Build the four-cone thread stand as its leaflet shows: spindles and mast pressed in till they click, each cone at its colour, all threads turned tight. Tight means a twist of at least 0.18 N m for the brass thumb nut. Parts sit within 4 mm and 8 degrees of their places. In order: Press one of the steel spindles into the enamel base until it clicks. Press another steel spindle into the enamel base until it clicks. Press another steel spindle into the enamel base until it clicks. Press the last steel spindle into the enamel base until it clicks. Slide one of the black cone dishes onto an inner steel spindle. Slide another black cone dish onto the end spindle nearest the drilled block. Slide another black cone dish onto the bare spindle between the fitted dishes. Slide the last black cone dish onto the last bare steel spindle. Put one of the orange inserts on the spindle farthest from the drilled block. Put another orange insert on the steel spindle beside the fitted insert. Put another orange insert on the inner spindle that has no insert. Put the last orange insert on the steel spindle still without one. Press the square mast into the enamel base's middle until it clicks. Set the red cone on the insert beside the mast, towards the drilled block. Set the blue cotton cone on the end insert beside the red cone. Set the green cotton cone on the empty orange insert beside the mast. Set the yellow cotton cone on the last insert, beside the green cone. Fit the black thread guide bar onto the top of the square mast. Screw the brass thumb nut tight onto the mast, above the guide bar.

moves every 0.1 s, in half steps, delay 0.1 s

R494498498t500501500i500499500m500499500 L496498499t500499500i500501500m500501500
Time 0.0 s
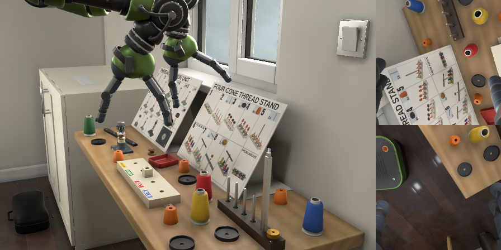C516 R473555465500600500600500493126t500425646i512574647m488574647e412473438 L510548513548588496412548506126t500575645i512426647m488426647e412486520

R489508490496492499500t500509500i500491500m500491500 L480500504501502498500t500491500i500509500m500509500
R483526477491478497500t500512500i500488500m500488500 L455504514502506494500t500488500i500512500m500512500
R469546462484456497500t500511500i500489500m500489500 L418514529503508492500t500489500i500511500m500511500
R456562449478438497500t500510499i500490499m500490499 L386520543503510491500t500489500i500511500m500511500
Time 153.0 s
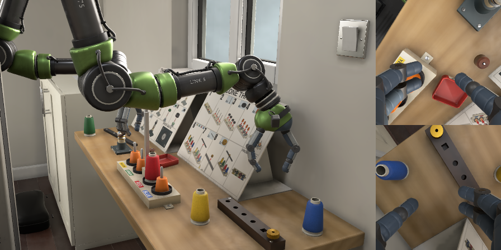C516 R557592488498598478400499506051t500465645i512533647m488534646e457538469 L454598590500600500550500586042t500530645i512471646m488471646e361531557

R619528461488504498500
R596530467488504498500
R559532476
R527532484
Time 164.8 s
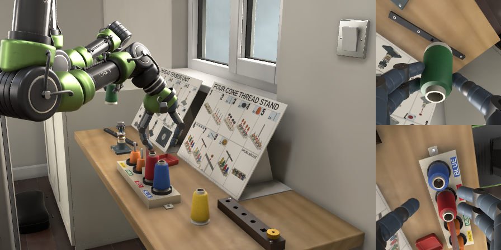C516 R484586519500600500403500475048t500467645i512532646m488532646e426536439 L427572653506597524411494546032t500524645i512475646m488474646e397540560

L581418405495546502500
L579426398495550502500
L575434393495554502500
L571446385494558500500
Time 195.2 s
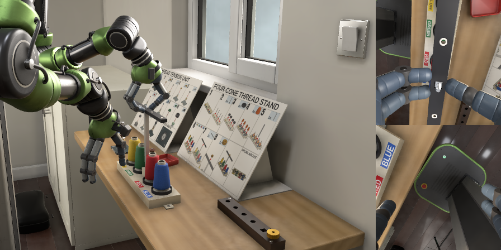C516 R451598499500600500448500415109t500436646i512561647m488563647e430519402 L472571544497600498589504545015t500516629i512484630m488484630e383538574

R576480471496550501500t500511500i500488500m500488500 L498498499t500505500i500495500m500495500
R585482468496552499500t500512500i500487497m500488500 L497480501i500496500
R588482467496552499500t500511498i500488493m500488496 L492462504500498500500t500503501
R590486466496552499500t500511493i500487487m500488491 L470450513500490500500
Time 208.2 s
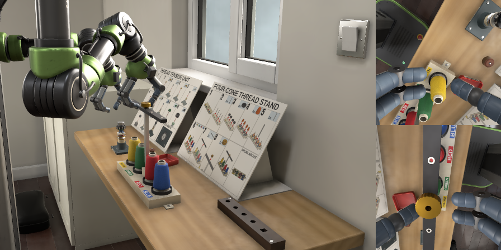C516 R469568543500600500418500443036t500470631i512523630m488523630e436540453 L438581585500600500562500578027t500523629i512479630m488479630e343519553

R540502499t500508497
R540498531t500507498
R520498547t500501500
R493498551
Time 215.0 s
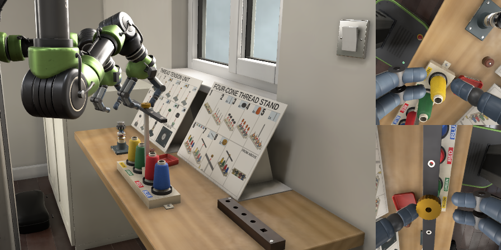C516 R470568542501600500418500442037t500469631i512523630m488524631e436540453 L438581585500600500562500578027t500523629i512479630m488479630e343519553

R539502499t500508498
R539500528
R520500547t500501500
R495500551t500499500
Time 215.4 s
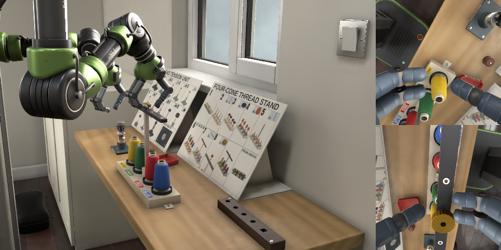C516 R476568542500600500418500443031t500477629i512524630m488526631e436540454 L438580585500600500563500578027t500523629i512479630m488479630e343519553

R479498550
R469500529t500499500m500492498
R460498495i500494499m500494498
R466500465i500491498m500498499
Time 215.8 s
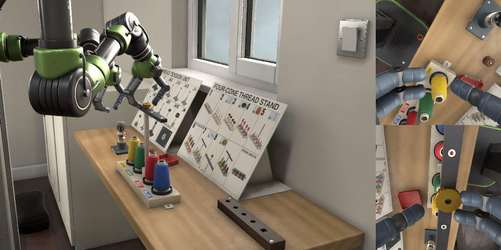C516 R472568548500600500418500443034t500475629i512529632m488524630e438540459 L438580585500600500563500578027t500523629i512479630m488479630e343519553

R485500452i500495499m500501500
R505500455i500499500
R516502455
R526502469
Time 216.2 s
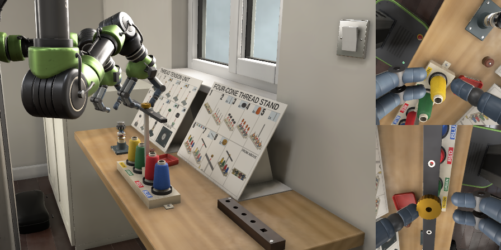C516 R470568542501600500418500442037t500469631i512523630m488524630e436540453 L438581585500600500562500578027t500523629i512479630m488479630e343519553

R539502499t500507498
R541498529t500506498
R520498547t500502499
R495500551t500499500
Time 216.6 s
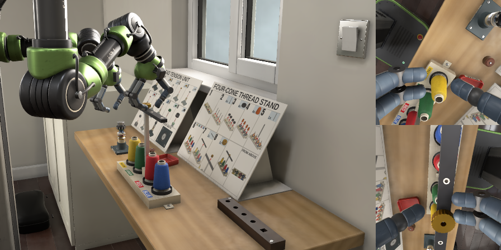C516 R476568542500600500418500443031t500476629i512523630m488526631e436540454 L438580585500600500563500578027t500523629i512479630m488479630e343519553

R477500549m500494499
R469500529t500499501m500491499
R459498496m500494499
R466500465i500492498m500499500
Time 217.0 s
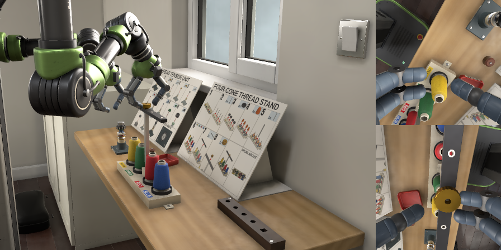C516 R472568548500600500418500443034t500475629i512529632m488524631e438540459 L438580585500600500563500578027t500523629i512479630m488479630e343519553

R485500452
R506500453i500499500
R516502455
R526502469t500506498
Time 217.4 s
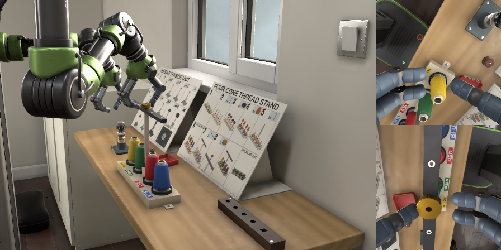C516 R470568542501600500418500442037t500469631i512523630m488523631e436540453 L438581585500600500562500578027t500523629i512479630m488479630e343519553

R539502499t500507497
R540498531t500506498
R520500547t500501500
R495500551
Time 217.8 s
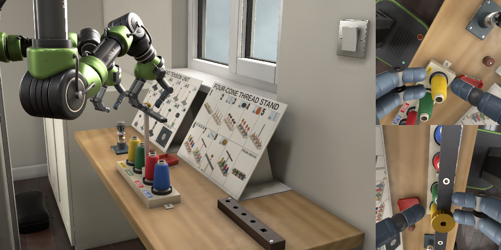C516 R476568542500600500418500443031t500476629i512523631m488526631e436540454 L438580585500600500563500578027t500523629i512479630m488479630e343519553

R477500549t500498501
R469500529m500492498
R459498496t500499500m500494498
R466500465i500492498m500498500
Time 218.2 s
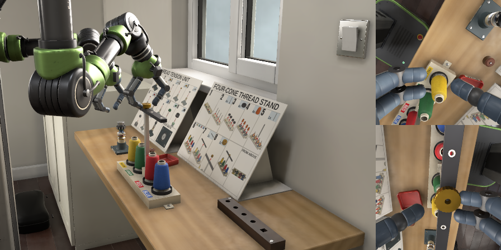C516 R472568548500600500418500443035t500475630i512529632m488524631e438540459 L438580585500600500563500578027t500523629i512479630m488479630e343519553

R485500452i500495498m500501500
R506500453i500499499
R518500455m500501500
R526502467t500506498
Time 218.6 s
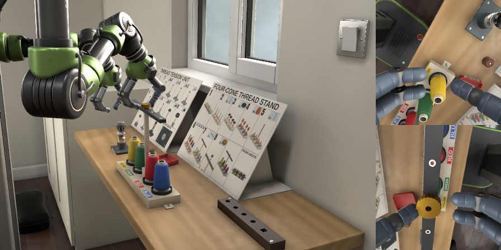C516 R469568542500600500418500442037t500469631i512523630m488524631e436540453 L438581585500600500562500578027t500523629i512479630m488479630e343519553

R539502497t500508498i500501501
R539500528t500506498
R520498547t500501499
R495498551t500499500
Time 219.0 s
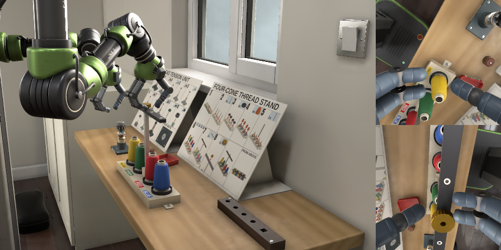C516 R476568542500600500418500443032t500477629i512524631m488526631e436540453 L438580584500600500563500578027t500523629i512479630m488479630e343519553

R478498552m500495499
R475500529m500491498
R482498496i500494498m500493498
R493500470i500491497m500498499
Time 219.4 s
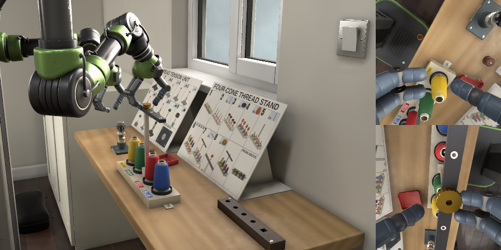C516 R472568548500600500418500442035t500475629i512531633m488524631e438540459 L438580584500600500563500578027t500523629i512479630m488479630e343519553

R497500472i500492497
Ri500495498m500501500
R500500494i500499500
Ri500502501
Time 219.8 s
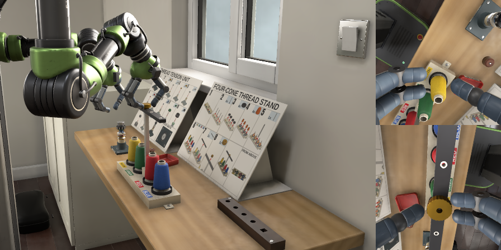C516 R472568544500600500418500443030t500475629i512522629m488523630e437540455 L438580585500600500563500578027t500523629i512479630m488479630e343519553

hold
Rt500504501i500496501m500496501
R500500500500502500500
Rt500505500i500495500m500495500
R498500499500504500500t500505500i500495500m500495500
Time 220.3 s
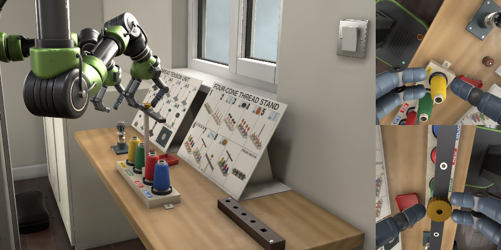C516 R472568544500600500418500443026t500478630i512520631m488521631e437540455 L438581585500600500563500578027t500523629i512479630m488479630e343519553

Rt500505500i500495500m500495500
R499500497500504500500t500500499i500499500m500495500
R501500498500512500500t500506496i500496498m500496498
R501500498500526500500t500514491i500491494m500491494
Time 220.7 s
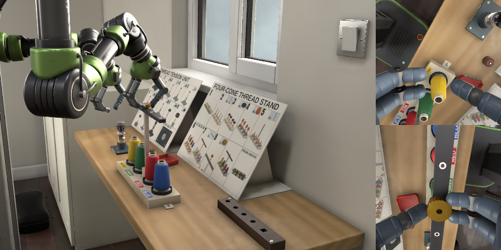C516 R472568544500600500417500445020t500480630i512517631m488517631e437540455 L438580585500600500563500578027t500523629i512479630m488479630e343519553

R500500500500542500500t500519487i500487492m500487492
R500498500500554500500t500518488
R498498499500560500500t500517489i500487494
R498496499501562498500t500517490
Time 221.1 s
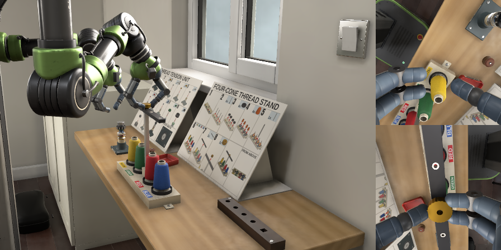C516 R472569544500600500407500464017t500482628i512516629m488517630e437540458 L438581585500600500563500578027t500523629i512479630m488479630e343519553

R498496499501556498500
R498496499501542498500
R498496499500530500500
R498496499500524500500
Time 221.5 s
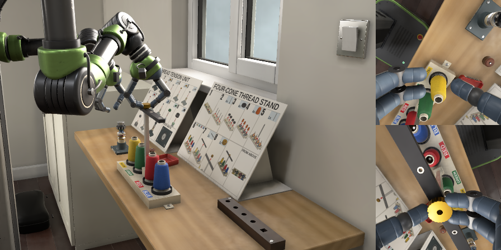C516 R472568544500600500400500497017t500482628i512516630m488517630e439540463 L438581585500600500563500578027t500523629i512479630m488479630e343519553

R498500499500492500500
hold
hold
hold
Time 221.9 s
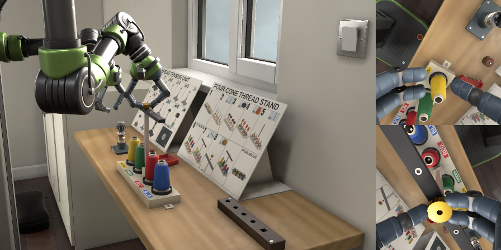C516 R472569544500600500400500497017t500482628i512516630m488516630e439540463 L438580585500600500563500578027t500523629i512479630m488479630e343519553

hold
R498498499500498500500t500509495i500494497m500493497
R498498499500494500500t500499500i500499500m500499500
R499498497500490500500t500499500i500501500m500501500
R501500498501490498500t500498500i500502500m500503500
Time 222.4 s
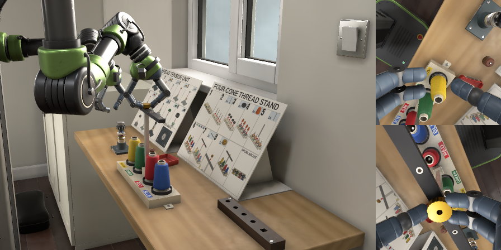C516 R472568544500600500400500495018t500481629i512516630m488517630e439540463 L438581585500600500563500578027t500523629i512479630m488479630e343519553

R501500498501490498500t500497500i500504500m500504500
R500496500500490500500t500495500i500507500m500507500
R498482499500492500500t500495500i500508500
R499464496i500505500
